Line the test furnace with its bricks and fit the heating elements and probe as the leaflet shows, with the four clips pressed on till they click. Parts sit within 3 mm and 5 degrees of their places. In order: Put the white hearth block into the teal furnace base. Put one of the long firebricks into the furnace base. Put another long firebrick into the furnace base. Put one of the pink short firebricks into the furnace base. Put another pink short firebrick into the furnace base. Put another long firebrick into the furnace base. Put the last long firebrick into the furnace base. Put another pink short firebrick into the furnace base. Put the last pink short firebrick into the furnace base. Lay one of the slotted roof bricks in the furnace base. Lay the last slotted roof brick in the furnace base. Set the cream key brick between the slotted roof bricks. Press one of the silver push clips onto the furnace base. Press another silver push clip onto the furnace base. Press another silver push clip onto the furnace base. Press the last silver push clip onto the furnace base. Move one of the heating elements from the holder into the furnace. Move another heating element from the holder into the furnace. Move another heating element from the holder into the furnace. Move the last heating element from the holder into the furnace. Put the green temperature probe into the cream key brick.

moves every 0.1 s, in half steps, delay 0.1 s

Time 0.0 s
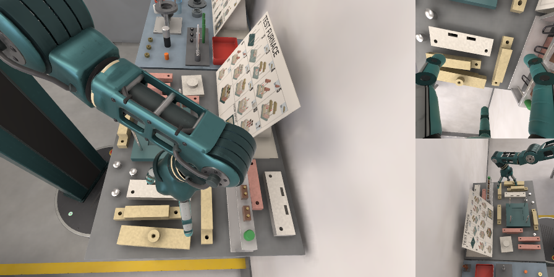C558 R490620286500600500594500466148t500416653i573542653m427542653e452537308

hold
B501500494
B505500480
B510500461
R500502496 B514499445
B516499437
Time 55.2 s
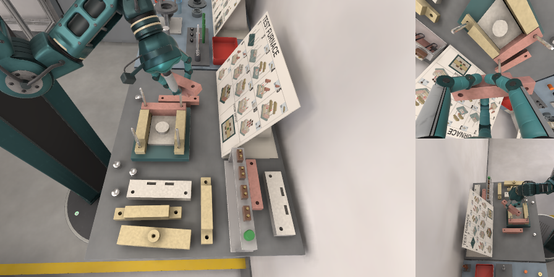C558 R478603348518598507460501592024t500485648i507504652m467519653e408574329

R466496413484426527500
R493510422492426514500
R509528433496432505500
R511546458499456498500
R504552481499480498500
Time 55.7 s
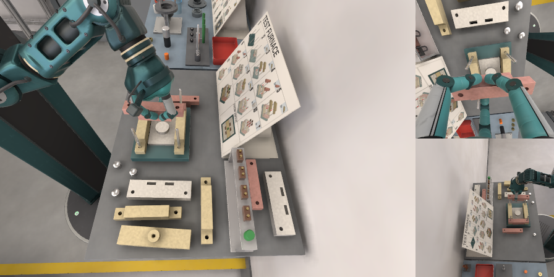C558 R472606329499600500417499556024t500485648i507504652m467519653e400575325

R501536497
R501514502
hold
hold
hold
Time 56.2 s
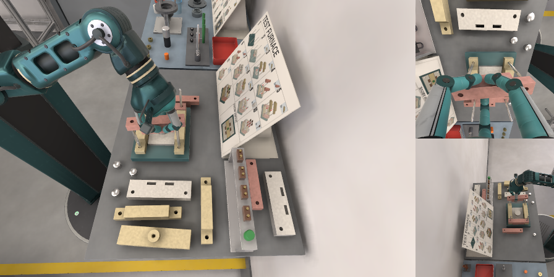C558 R473613327500600500413500549024t500485648i507504652m467519653e396574325

hold
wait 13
R496500493503504501500
R492502488506508501500
R489504486507512503500
R491506489507512503500
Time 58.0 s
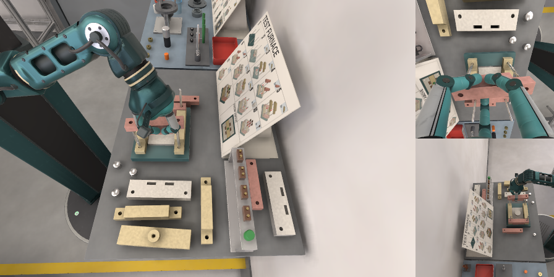C558 R472613325499600502415498552024t500485648i507504652m467519653e395574325

R495512492504508502500
R498522497
R500532500
R500542500
R500558500
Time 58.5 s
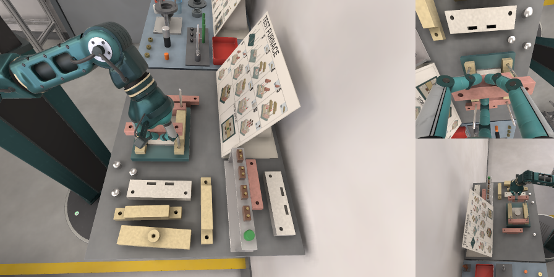C558 R471619324498600504417496556024t500485648i507504652m467519653e394574325

R500574500
R500578500
R498570501
R498552501
R500534500
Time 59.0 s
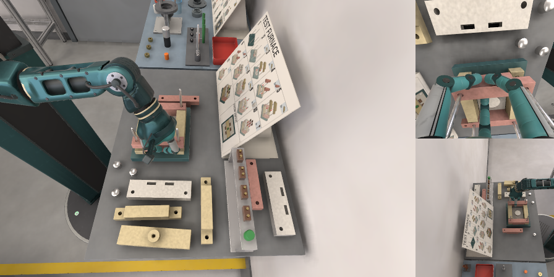C558 R471637324498600504417496556024t500485648i507504652m467519653e392574325

R500516500
hold
hold
hold
hold
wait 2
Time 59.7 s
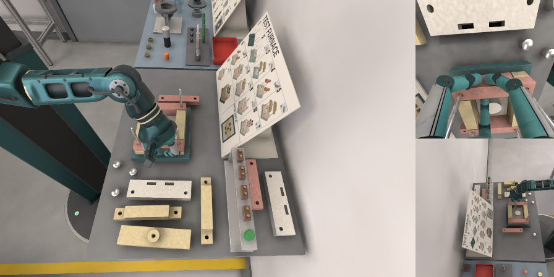C558 R471640324498600504417496556024t500485648i507504652m467519653e392574325

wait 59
Rt500498501i488493492m518490494
Rt500488503i503502498m510494497
Rt500477504i522513500m500500499
Rt500476503i523513500m495503499
Ri528516500
Ri516509500m495503500
Ri507504500m498501500
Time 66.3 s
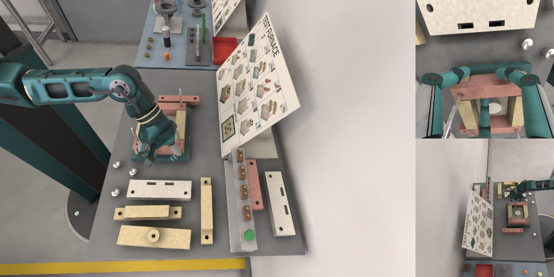C558 R471640324498600504417496556066t500458652i534520652m464521652e392574325

hold
R502488499
R502460499
R503428498t500505500i496498500m504498500
R506400494500502500500
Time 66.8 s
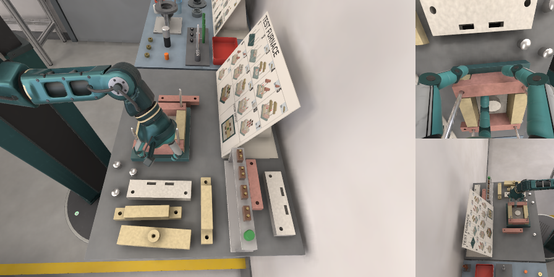C558 R471637324498600504417496556070t500457652i538522652m462522652e392574325

R515386483500506500500i496498500m504498500
R529388467498510501500t500505499i494496499m506497499
R548414448498516501500t500501500i499500500m501499500
R565460428498522501500t500499500
R576508414497526502500i501501501
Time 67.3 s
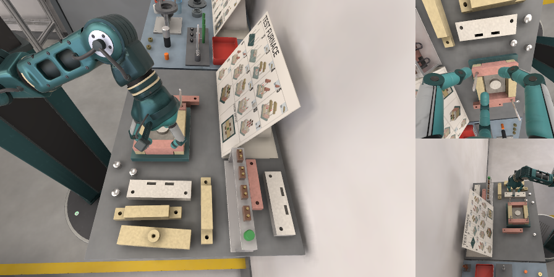C558 R477611318499600504421497562056t500464652i532518652m468518652e401575326

R575542412496528500500
R572562416494526499500
R571570417494526499500
R569572423496524498500
R562574430496522498500
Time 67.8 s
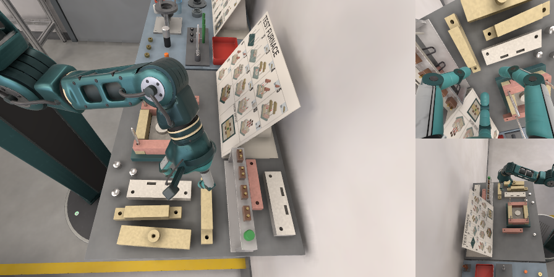C558 R496621296499600502438498578059t500462652i533519653m467519652e422573322

R548572446496518498500
R529566467
R511550488498504497500
R502528499
hold
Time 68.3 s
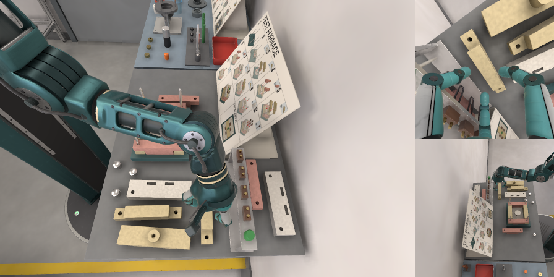C558 R506638284500600501448499586059t500462652i533519653m467519652e435568317

hold
R500518500
R502536499
R500544500
R501538502t500502500i497498499m502499500
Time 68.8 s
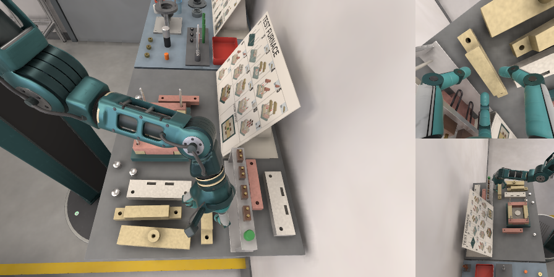C558 R506642285500600500448500586059t500462652i533519653m467519652e435568317

R499526503t500504500i495497499m504498500
R500510500t500504500i496497500
Rt500504500i496498500m504498500
Rt500504500i497498500m504498500
Rt500504500i496498500m504498500
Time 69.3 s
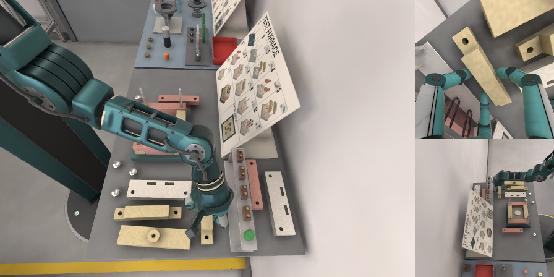C558 R506647285500600500448500586050t500467652i528516652m471517652e437567316

Rt500504500i496498500m504498500
Rt500504500i501500500m504498500
Rt500504500m504498500
Rt500499500m504498500
Rm504498500
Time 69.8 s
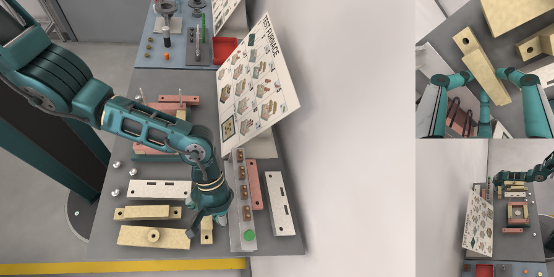C558 R506647285500600500448500586041t500472652i528516652m477513652e437567316

Rm504498500
Rm505497500
Rt500502500i498499500m503498499
Rt500507498i491495497m508495496
Rt500511496i486492494m513493493
Rt500510496i484491493m514492492
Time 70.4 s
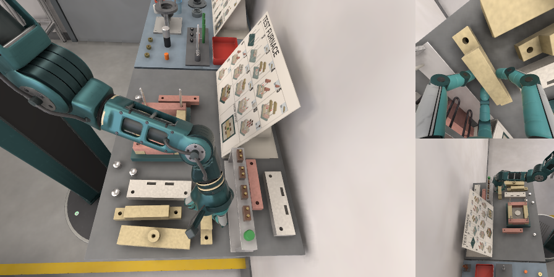C558 R506647285500600500448500586035t500476651i527515652m481511652e437567316

Ri485491494
R500494500m512493494
R501468502
R499438506
R495408518
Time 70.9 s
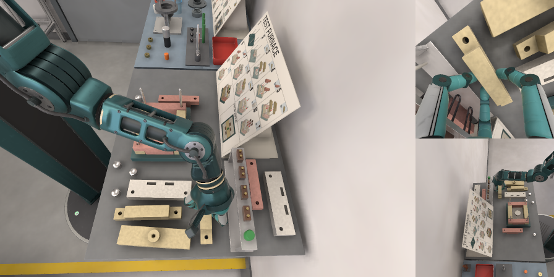C558 R507643285500600500448500586032t500478650i527516652m482510651e436567317

R488392534498500501500
R480392558
R472404579
R468424599
R464442611
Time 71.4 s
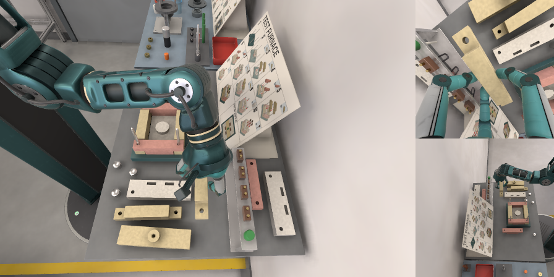C558 R501616301501600499448501586032t500479650i527516652m483510651e427571323

R461456617
R460460620
R460464620
R460466620
R463470616
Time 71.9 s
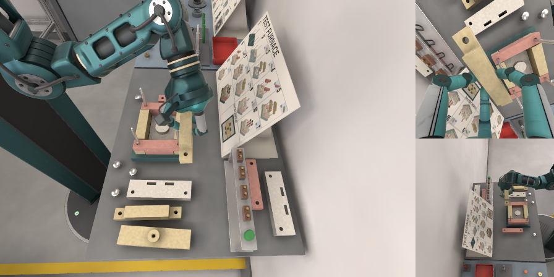C558 R491607328501600499448501586032t500479650i527516652m483510651e422573329

R466478607
R474506575
R486530542
R495530515
hold
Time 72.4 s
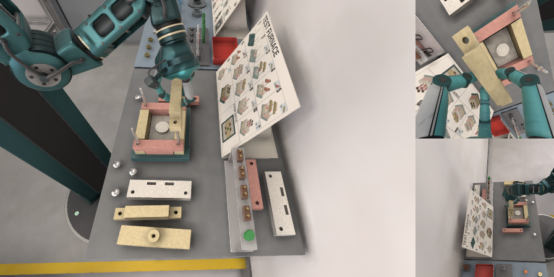C558 R485608347500600499449501586032t500479650i527516652m483510651e420572335

hold
hold
R503502501502500506500
R506508501503500512500
R507514500
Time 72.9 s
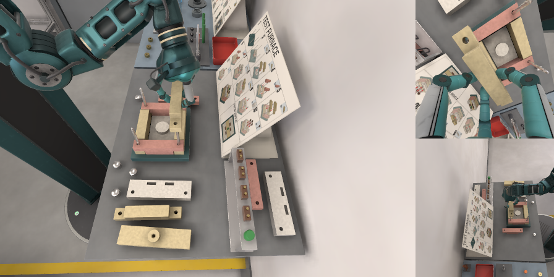C558 R485609347497600500449499586032t500479650i527516652m483510651e421572335

R504518500
R500524500
R498532501
R498546501
R500560500
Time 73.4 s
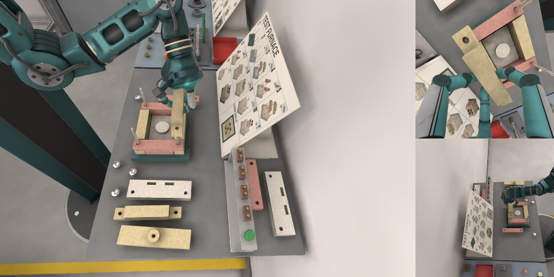C558 R485615348495600501449497586032t500479650i527516652m483510651e422572335

R500562500
R500556500
R499542498
R499528498
R499514498
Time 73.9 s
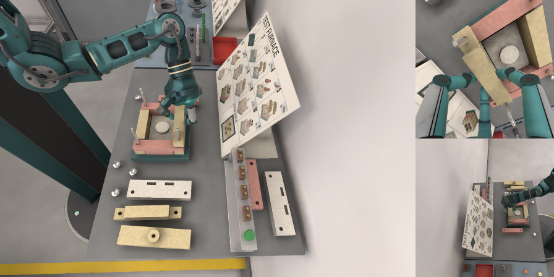C558 R485630347494600501449497586032t500479650i527516652m483510651e420573334

R500504500
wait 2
Rt500502499i486492495m509495496
Rt500495501i494496497m499500499
Rt500487503i502501500m489506502
Rt500485503i505503500m485508502
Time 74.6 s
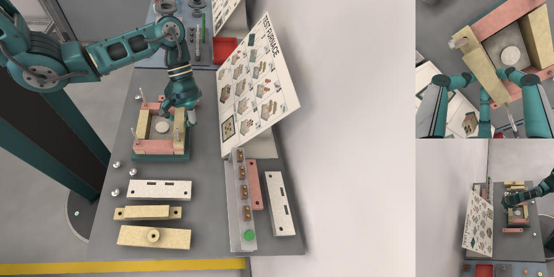C558 R485630347495600501449497586038t500473651i528516652m480512651e420573334

Rt500489502i505503501m485508502
Rm492504500
Ri501501500m498501500
hold
R500486500
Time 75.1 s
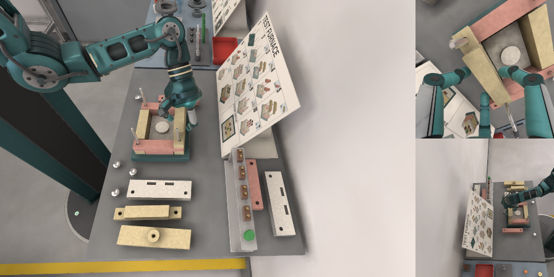C558 R485630347495600501449497586058t500463653i532519653m467519652e420573334

R500458500
R498428494500502500500t500502500i499499500m501499500
R494406480500506500500t500507498i492495498m508495498
R485408455500510500500t500503500i498499500m502499500
R476426425497516499500t500505499i495497499m505497499
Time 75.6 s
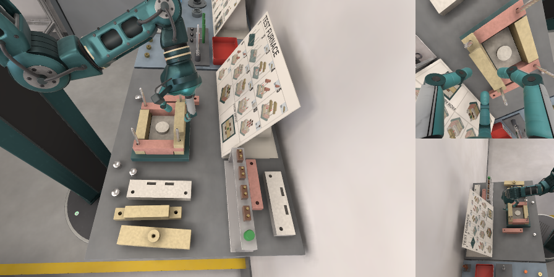C558 R484612343496600501452497588048t500467652i528516652m472516652e420573333

R469458399497522499500t500498501i502501501m498501501
R466492387499526498500
R464518383499526498500
R465528385497526499500
R465532385496526498500
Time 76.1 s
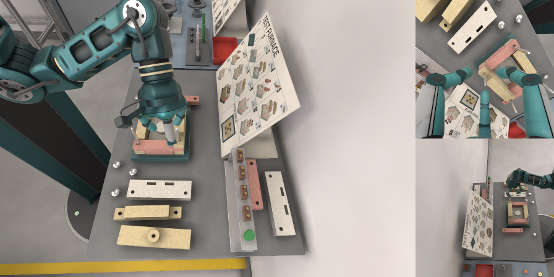C558 R476610316497600501472498596052t500466653i529517652m471517652e411574326

R465534385496526498500
R465542389498526497500
R468552394498524497500
R472570411498520497500
R480588435497516499500
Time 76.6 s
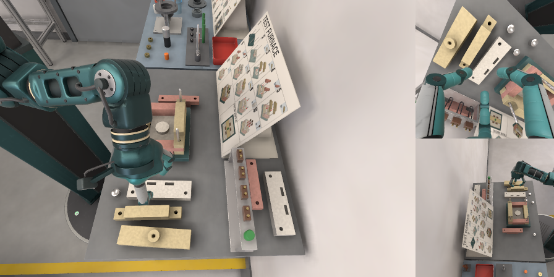C558 R468622288500600501493499600052t500465653i529517652m470517652e405575325

R487590461497510499500
R495576482
R498550494
R500522500
R500506500
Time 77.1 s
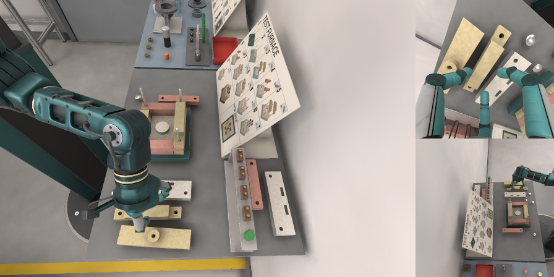C558 R467638283500600500497500600052t500465653i529517652m470517652e405575325

hold
hold
R502518499
R502536499
R500544500
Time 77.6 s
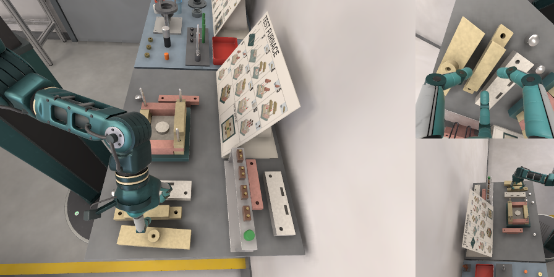C558 R467640283500600500497500600052t500465653i529517652m470517652e405575325

R500538500t500504500i498499500m502499500
R500524500t500506500i496497500m504498500
Rt500506500m504498500
Rt500506500i496497500m504498500
Rt500500499i495497500m504497500
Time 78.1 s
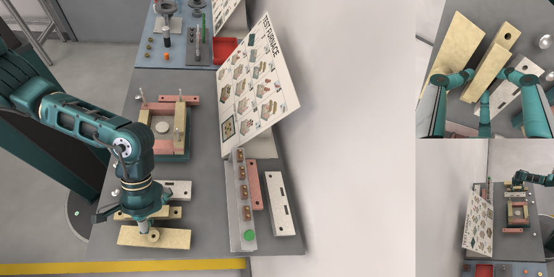C558 R467647283500600500497500600043t500471653i526515653m474515653e406575324

Rt500500499m501500500
Ri494497499
Rt500501500i494497500
Ri498499499m502499499
Rt500506498i493496497m507496497
Rt500512496i488493494m513493495
Rt500514495i485491493m514492494
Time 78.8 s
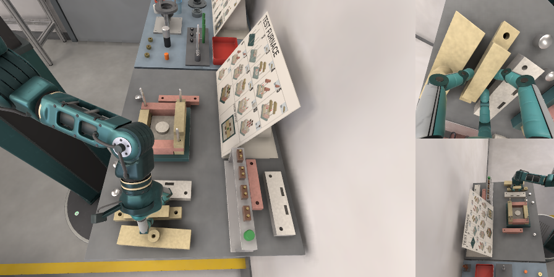C558 R467647283500600500497500600037t500470653i521512652m478513651e406575324

R500496500t500514495i487492494m511493496
R499474503i489493495m508495497
R499446506500498500500t500514495i490493495m507495497
R496418517500488500500i491493495m507495497
R493404533500476500500i491493495m507494497
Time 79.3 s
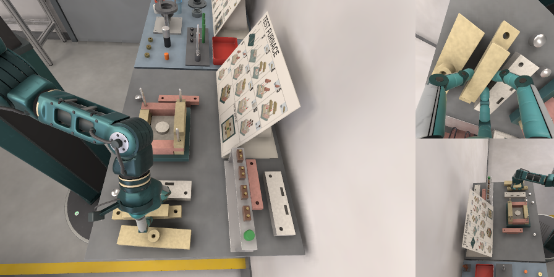C558 R467641283500600500497500600033t500469653i518511651m481511651e405575325

R487406558500460500500i491492495m507494497
R481418578500448500500i492492495m506494497
R476434593501436502500i492492496m506493497
R476444603501430502500i492491496m506493497
R475448606501428502500i492491496m506493497
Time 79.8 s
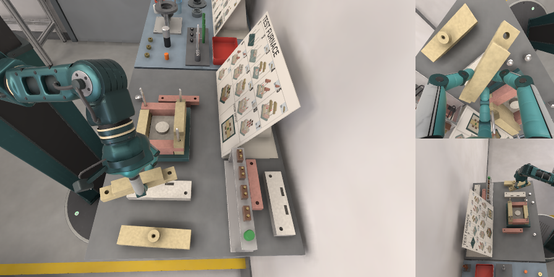C558 R463620299500600499461501592033t500469653i518511651m481511651e392574328

R475450606502428499500i492491495m506492497
R476450608503428501500i493490495m505492497
R476450608503426501500i493490495m505492497
R478450607503426501500i493490495m505492496
R477454605503428501500i494490495m505492496
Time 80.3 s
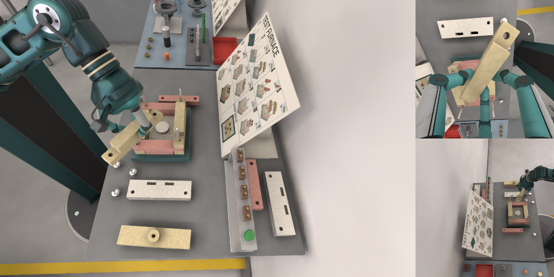C558 R456605328501600499410501544033t500469653i518511651m481511651e381571318

R478478599501434502500i494490496m504492497
R479506587501442502500i494490495m504492497
R488532555503462501500i494489496m504492498
R494544525503484501500t500515494i494489496m504492497
R497532507503496501500i495489496m503491497
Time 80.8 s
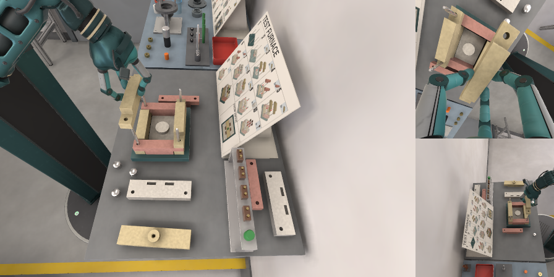C558 R451603348501600499400501500033t500469653i518511651m481511651e384571312

R499512503i495489496m503491497
Ri495489496m503491497
Ri495489496m503491498
Ri495489496m503491497
R500500500i495489496m502491497
R498502501i495489496m502491497
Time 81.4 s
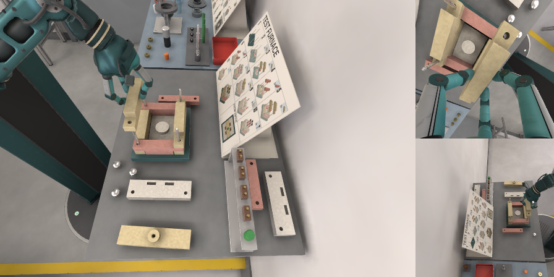C558 R451607349500600500400500498033t500470652i519511651m481511651e383571311

R496506500501500497500i495489496m502491498
R496510500501500494500i495489496m502491498
R497516499i495489496m502491498
R500522500i495489496m502491498
R500528500i495489496m502491498
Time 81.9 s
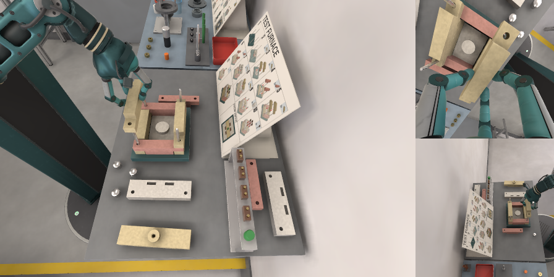C558 R450610349503600501400503498033t500470652i519511651m481511650e381570308

R500538500i495489496m502491498
R500554500i495489496m502491498
R500562500i495489496m502491498
R500562500i495489496m502491498
R500550500i495489496m502491498
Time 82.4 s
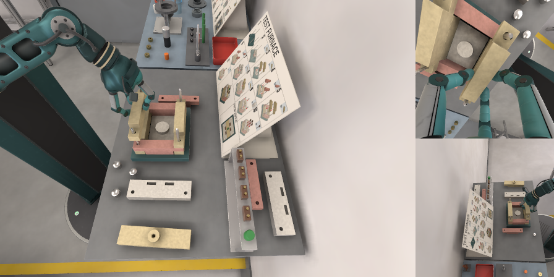C558 R450621349502600501400502498033t500470652i519511651m481511651e380569307

R500534500t500515494i495489496m502491498
R500520500i495489496m502491498
Ri495489496m502491498
Ri495489496m502491498
Ri495490496m502491498
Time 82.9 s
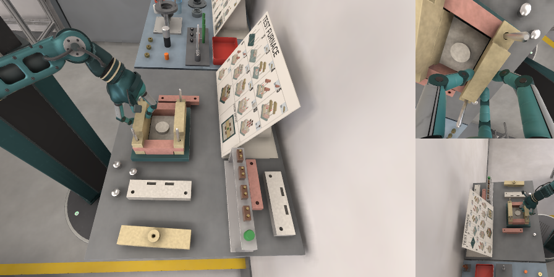C558 R450629349503600501400503498033t500470652i519511651m481511651e379569307

Ri495490496m502491498
Rt500508497i498495498m501495499
Rt500499500i500500501m501500500
Ri501500500m499501500
Rt500499500i501501500m498501500
Rt500499500i502501500m498501500
Rt500498500i503502500m497502500
Rt500495500i510506501m492505501
Rt500497500i511507501
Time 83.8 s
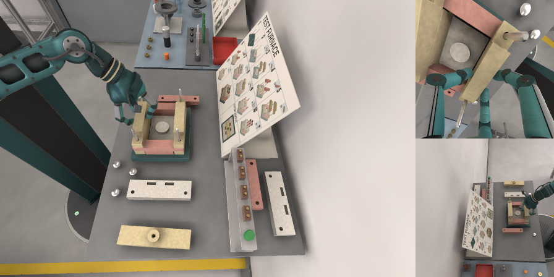C558 R450630349503600501400503498044t500464653i523514652m476514651e379569307

Rt500499500i507504501
Rt500502500m497502501
R500486500
R501460502
R505428504500502500500t500499500i501500500m498501501
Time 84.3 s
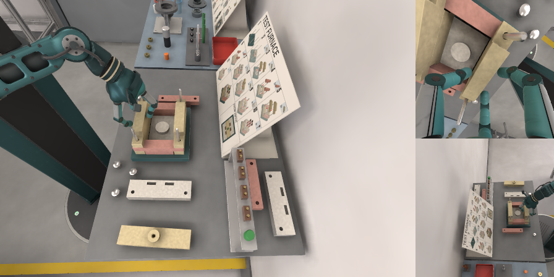C558 R450628349503600501400503498053t500465653i530518653m471517652e379569307

R512404511498506501500t500499500m498501500
R528400529499514503500
R547410551499524503500
R566438570499532503500
R577472584499538503500
